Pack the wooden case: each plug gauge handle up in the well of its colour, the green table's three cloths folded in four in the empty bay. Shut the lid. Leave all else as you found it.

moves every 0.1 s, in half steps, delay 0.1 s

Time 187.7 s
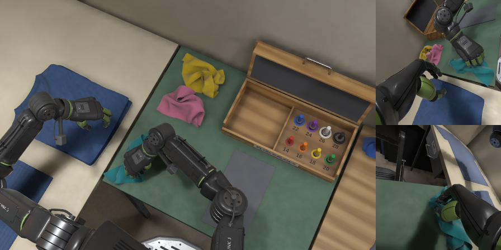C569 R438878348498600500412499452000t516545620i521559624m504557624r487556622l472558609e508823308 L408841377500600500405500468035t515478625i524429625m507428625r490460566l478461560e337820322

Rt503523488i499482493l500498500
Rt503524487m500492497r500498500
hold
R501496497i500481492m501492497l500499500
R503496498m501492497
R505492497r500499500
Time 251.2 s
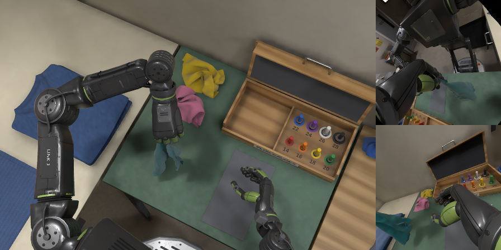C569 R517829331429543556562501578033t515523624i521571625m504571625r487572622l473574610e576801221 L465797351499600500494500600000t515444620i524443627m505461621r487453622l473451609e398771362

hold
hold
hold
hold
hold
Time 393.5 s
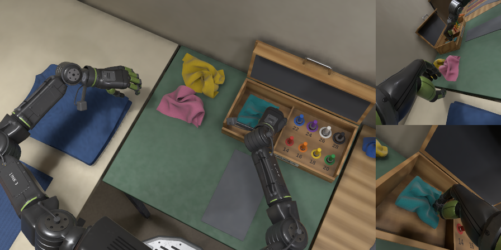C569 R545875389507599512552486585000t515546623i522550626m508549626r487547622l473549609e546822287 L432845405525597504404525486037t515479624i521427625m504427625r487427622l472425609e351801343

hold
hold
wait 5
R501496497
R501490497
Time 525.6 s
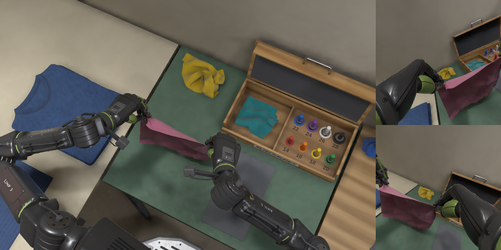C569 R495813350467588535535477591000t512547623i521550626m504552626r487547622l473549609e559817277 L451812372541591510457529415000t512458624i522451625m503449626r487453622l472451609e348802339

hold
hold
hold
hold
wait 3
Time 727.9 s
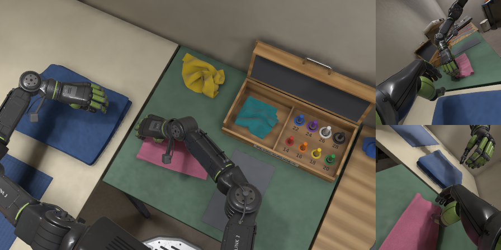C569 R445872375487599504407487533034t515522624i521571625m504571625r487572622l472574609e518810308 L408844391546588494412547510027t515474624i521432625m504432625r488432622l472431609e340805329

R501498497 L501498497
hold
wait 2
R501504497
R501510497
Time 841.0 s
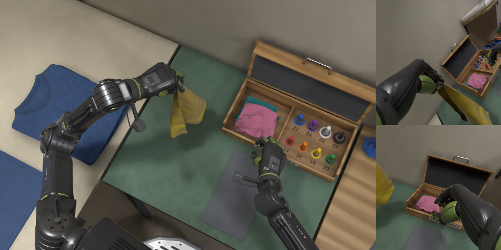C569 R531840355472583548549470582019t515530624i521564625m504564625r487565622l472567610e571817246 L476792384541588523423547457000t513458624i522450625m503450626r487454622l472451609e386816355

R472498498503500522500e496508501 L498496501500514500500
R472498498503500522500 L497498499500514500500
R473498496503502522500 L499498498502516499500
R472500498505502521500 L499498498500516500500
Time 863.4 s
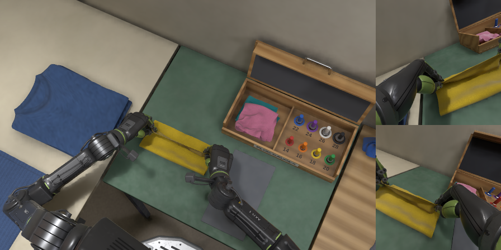C569 R493870361467588535535477591000t514546623i522552626m504549626r487547621l473549609e555832266 L450869383544589512459532415000t514457624i522451625m503451626r487454622l472451609e356843312

R508510512e499496506 L506512513
R506508508e499496506 L506508508
R506506505e499500503 L503504505
Re500502500 L501502502
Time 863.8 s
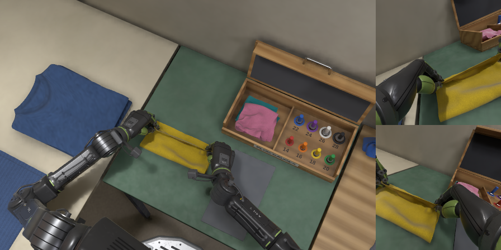C569 R495873364467588535535477591000t514546623i522552626m504549626r487547621l473549609e554832267 L452872386544589512459532415000t514457624i522451625m503451626r487454622l472451609e359844313

R502498499
hold
hold
R502498499t505528484i497480490m501490494r500502501l499502500 L500496500t506468483i497518491m502510494r500498500l500499500
R504496502t503511494i499496498m501501497r500509501l499506500 L501496502t503486493i498501499m501500497r500493500l499494500
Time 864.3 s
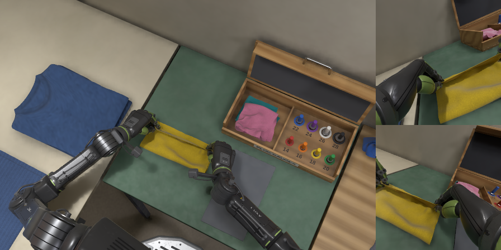C569 R495874365467588535535477591000t514546623i522552626m504549626r487547621l473549609e554833267 L452873386544589513459532415000t514457624i522451625m503451626r487454622l472451609e359844313

R505496504t501489500i500508499m501510498r499515501l500514500 L503496505t502507499i499490500m500490498r499481502l499482501
R505496504t500481502i500512500m501515501r500514500l500517500 L505496507t500515500i499485500m498486499r500486500l500485500
R505496507t500477503i498514500m501515501r501508499 L506496508t500519501i499485499m499485500r501493499l501491500
R504496509501500502500i499508499m501511501r501507500 L506496508t500513501i500490499m500491500r501495499l502495499
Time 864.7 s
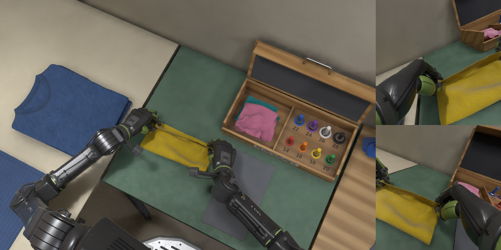C569 R496874366467588535535477591003t515540623i522559626m504557624r487560622l472561609e554832268 L453873388544589513459532415004t515461623i521442626m504442624r487439623l471437610e360844314

R506496508t500495500i499502499m501505500 L505496507t500504501i500497500m500497500
R505496507i500498499m500501500r500503500 L505496507i500501500
R505496507t500502500 L506494505l500499500
R505498507 L505496507
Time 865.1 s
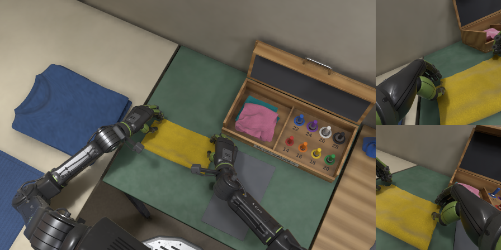C569 R497874368466587535535477591025t515526624i521566625m504567625r488566622l472568609e553832269 L454873390544589513459532415025t515473624i521433625m504433625r488434622l473432609e361844316

R505498507 L506496508
R505498507 L506496508
R503496505 L503496505
R504496502502500499500 L501496502
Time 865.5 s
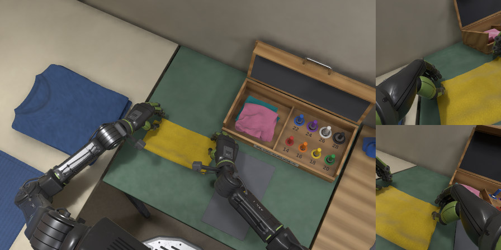C569 R498874370466587535535477591023t515528624i521566625m504566625r488566621l472568609e553831270 L455872392544589512459532415024t515473625i521434625m504434625r488434622l473432609e363844318

hold
hold
L502498499
hold
Rt500494500i500506500m500506500r500506500l501507500 L501496497t500505499i500495500m500495500r500494499l500494500
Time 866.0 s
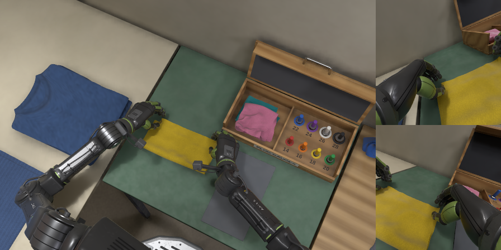C569 R499873371467587536535476591023t515528624i521566625m504566625r488566621l472568609e553831270 L455872393544589513459532415024t515473625i521434625m504434625r488434622l473432609e363844318

R503490498t500491500i500509500m500509500r500510500l501510500 L497488499
R505480497 L496480501t500505500r500495500
R510470493498500501500e516478501 L499468498501500502500
R517464489e522474497 L503460491501498504500
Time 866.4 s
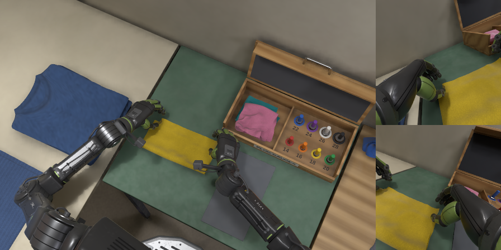C569 R499872371467587536535476591036t515522625i521572625m504573625r488573622l473575609e554830270 L455871393544589513459532415032t515476624i521430625m504429625r488429621l473427609e362844319

R525460480501502504500e529474485 L515460475501496509500
R531458474502502506500 L524464461501494512500
R535458473500502507500 L529464454500492514500
R535460473500502507500 L529464454500492514500
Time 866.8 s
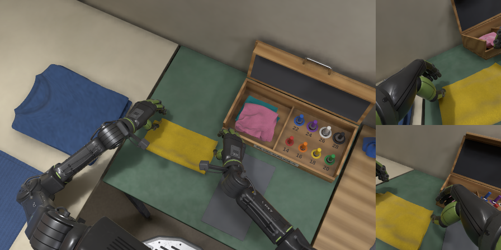C569 R504864367465586536536477590041t515519624i521575625m504575625r488576622l473578609e560825267 L457862389538591514459531414034t515478624i521429625m504429625r488428622l473426609e365845320

R535462473501502509500 L532468454500492514500
R537464472501502512500 L533476453499490516500
R540468473501502512500 L537486451497486514500
R543472471502504513500 L538496450497484514500
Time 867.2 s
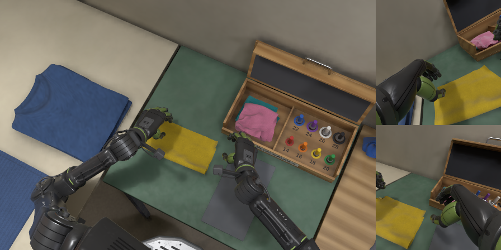C569 R512855362460584537540480590041t515519624i521575625m504575625r488576622l473578609e566820259 L463856379527595517463526411034t515478624i521429625m504429625r488428622l473426609e375849322

R545476470503504515500 L538502450496484515500
R545478470502504518500 L538502450495484513500e575514504
R546480468502504518500 L539502451495482513500
R545478470502504518500 L538504452495482513500
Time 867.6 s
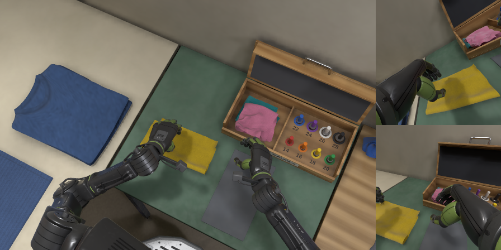C569 R521850356452578540544483588041t515519624i521575625m504575625r488576622l473578609e572815248 L471856368516597517472521406034t515478624i521429625m504429625r488428622l473426609e390853321

R545478470502504518500 L536506454493482512500
R545480470502504518500e516464453 L537510455492482510500
R545484470501504516500e514462457 L537516458491484508500
R544484472503504515500 L534522462492484506500
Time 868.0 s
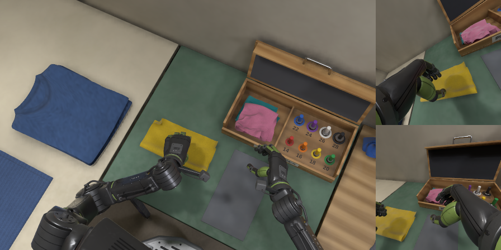C569 R531846349443570543549487586041t515519624i521575625m504575625r488576622l473578609e575809237 L479858358505599514484514402034t515478624i521429625m504429625r488428622l473426609e407855319

R538484474505504514500 L530524470491486504500
R533486477503504512500 L526524475492488503500
R524488481501504509500 L518518480494492502500
R515492487501502504500 L510512486494494499500
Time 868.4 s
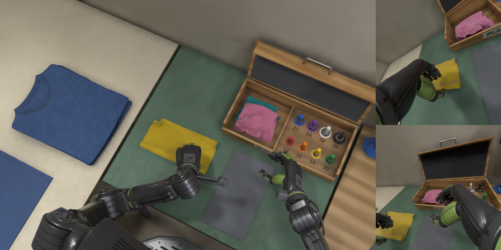C569 R540843344437563546553491584041t515519624i521575625m504575625r488576622l473578609e577803228 L486863351500600508494508400034t515478624i521429625m504429625r488428622l473426609e417856315

R505496494 L504506492
hold
R497498499500500500500
hold
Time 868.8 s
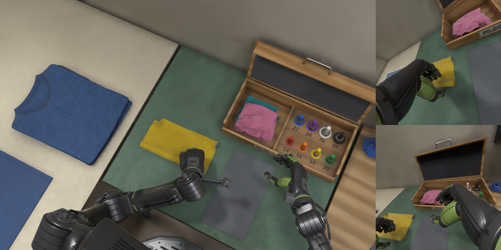C569 R543842342436561547554492584041t515519624i521575625m504575625r488576622l473578609e577801226 L488865349500600505497505400034t515478624i521429625m504429625r488428622l473426609e419856313

hold
hold
R494498499 L496498501
R492498498 L494498502
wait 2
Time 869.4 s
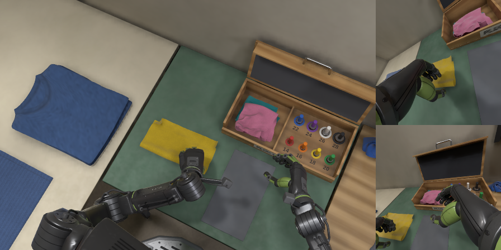C569 R542842342436561547554492584041t515519624i521575625m504575625r488576622l473578609e577801226 L487865349500600505497505400034t515478624i521429625m504429625r488428622l473426609e419856313

hold
L501506502500502500500t500502500i500498500m500498500r500498500l500498500
L504514502500506500500
L505518504500508500500
L505520504500506500500
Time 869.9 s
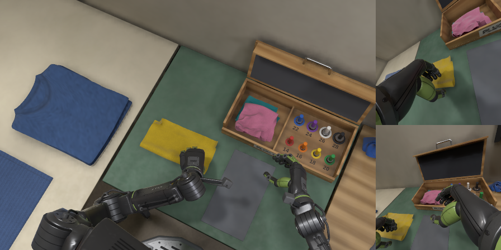C569 R542842342436561547554492584041t515519624i521575625m504575625r488576622l473578609e577801226 L488867350500600505495505400037t515479624i521427625m504427625r488427622l473425609e418856313

L505520504500506500500
L504516502500506500500
L503510501500504500500
L500502500e497498507
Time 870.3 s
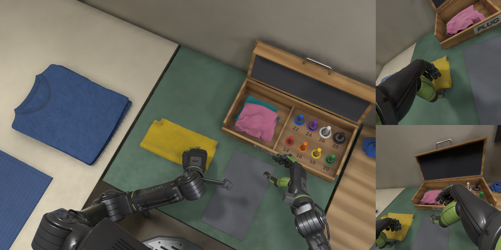C569 R542842342436561547554492584041t515519624i521575625m504575625r488576622l473578609e577801226 L490871351500600505490505401038t515480624i521427625m504427625r488426622l473424609e417857312

hold
hold
hold
L497500499
L497504499
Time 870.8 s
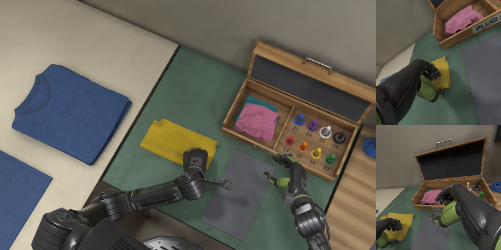C569 R542842342436561547554492584041t515519624i521575625m504575625r488576622l473578609e577801226 L490872351500600505489505401038t515480624i521427625m504427625r488426622l473424609e417857313

L497508499
L497508499502502499500
L497508499
L499510498
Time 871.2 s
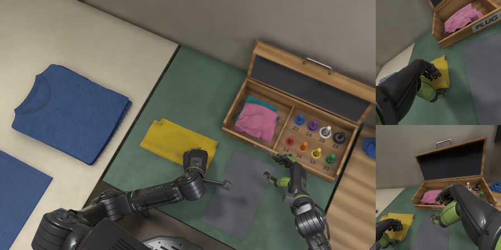C569 R542842342436561547554492584041t515519624i521575625m504575625r488576622l473578609e577801226 L490873351500600505489505401038t515480624i521427625m504427625r488426622l473424609e416857313

L499510498
L497510499
L497508499
L497498499
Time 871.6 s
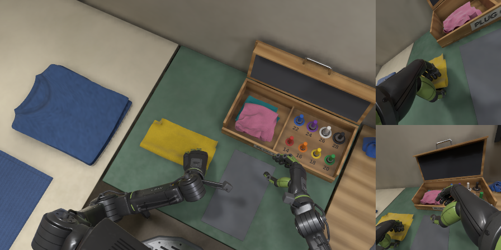C569 R542842342436561547554492584041t515519624i521575625m504575625r488576622l473578609e577801226 L490876351500600506488506401038t515480624i521427625m504427625r488426622l473424609e415857312

hold
hold
hold
hold
